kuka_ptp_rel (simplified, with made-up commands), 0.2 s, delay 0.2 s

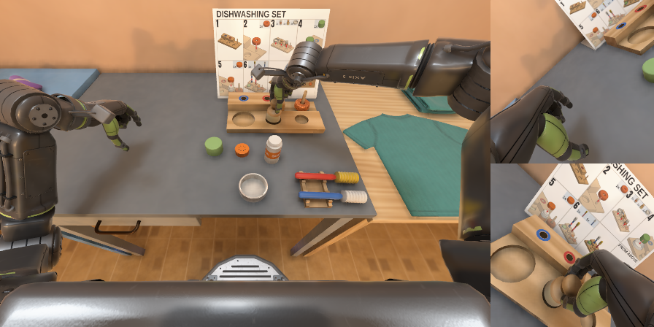R joints 106 28 -113 86 -110 53 -116, 617 -106 920, 3 0 -100, 99 10 3, 24, tips 15 24 125, 24 64 126, 6 62 125, -10 40 65, -22 39 59. L joints 26 43 4 126 47 -101 18, 451 316 948, 10 -1 -99, -99 10 -11, 48, tips 15 -4 124, 15 -90 126, 6 -44 74, -10 -40 66, -21 -39 60. Torso joints 349. Base. Head 0 54. Camera 95 1 1307, 58 0 -82, 0 -100 0

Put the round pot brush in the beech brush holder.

R: PTP_REL {A1 -0.32, A2 0.03, A3 -0.14, A4 0.04, A5 -0.43, A6 -0.25, A7 0.28}
R: GRIP(20.4)
L: GRIP(47.7)
